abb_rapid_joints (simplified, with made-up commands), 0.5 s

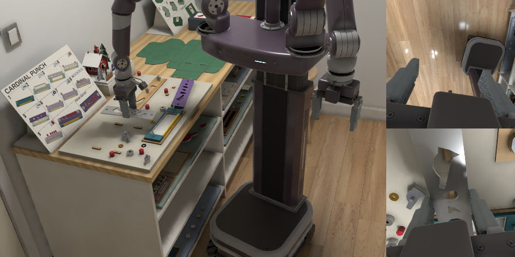R joints 36 48 33 89 0 11 35, 357 -406 99, 0 0 -100, -94 -33 0, 56. L joints 38 27 2 110 0 41 -38, 365 423 340, 0 0 -100, 0 -100 0, 94. Torso joints 859. Base. Camera 1393 782 1048, -63 -53 -56, -60 80 -7
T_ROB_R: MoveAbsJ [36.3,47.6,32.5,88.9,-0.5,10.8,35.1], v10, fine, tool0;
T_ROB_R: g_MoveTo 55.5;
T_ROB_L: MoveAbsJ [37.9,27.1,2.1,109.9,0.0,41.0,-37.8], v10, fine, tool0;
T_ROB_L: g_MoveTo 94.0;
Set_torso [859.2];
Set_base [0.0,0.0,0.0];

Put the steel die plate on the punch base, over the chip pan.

T_ROB_R: MoveAbsJ [30.9,41.9,37.0,105.1,-2.6,-4.0,-13.2], v200, fine, tool0;
T_ROB_R: g_MoveTo 45.5;
T_ROB_L: MoveAbsJ [37.9,26.6,3.1,109.3,0.0,41.1,-37.9], v10, fine, tool0;
